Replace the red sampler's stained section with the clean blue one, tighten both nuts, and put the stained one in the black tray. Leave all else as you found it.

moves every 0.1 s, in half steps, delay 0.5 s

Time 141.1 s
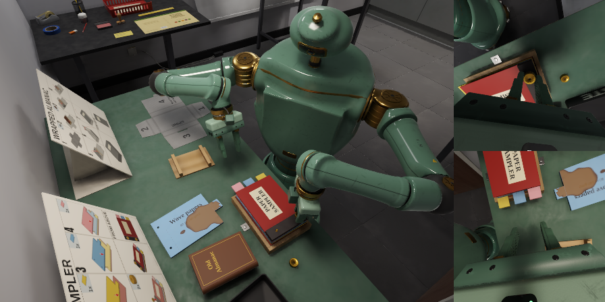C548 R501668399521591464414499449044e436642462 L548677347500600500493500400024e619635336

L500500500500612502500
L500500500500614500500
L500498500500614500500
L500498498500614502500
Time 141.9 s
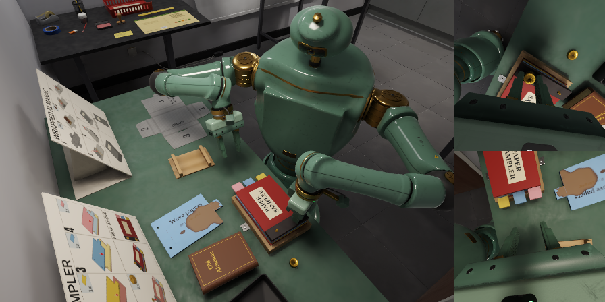C548 R501668399521591463414499449044e436642462 L548678347500600500428500431024e619631336

L498498500500614502500
L498498500500616502500
L498498500500616502500
L496498501500614502500
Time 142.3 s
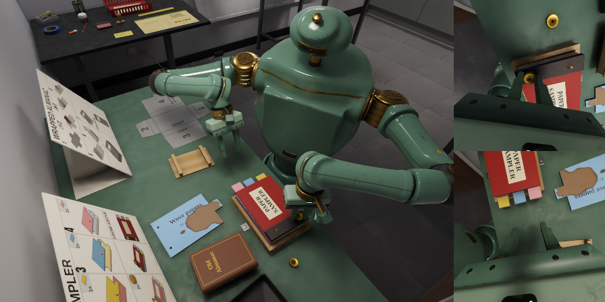C548 R501668399521591463414499449044e436642462 L548678347500600500400500497024e620626337

L496498501500614502500
L496498501502614502500
L498498502502616502500
L498498502502616502500
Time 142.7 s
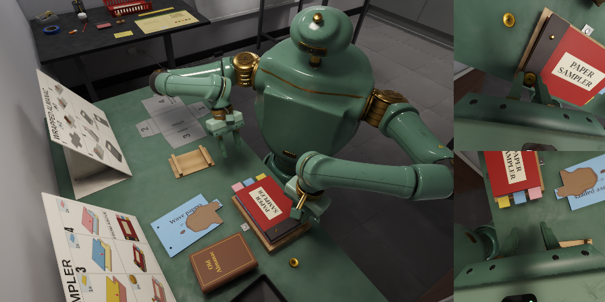C548 R501668399521591463414499449044e436642462 L549678346501600500439500579024e620622337

L497498504500614500500
L497496504500612500500
L497496504502614500500
L497496504502616500500
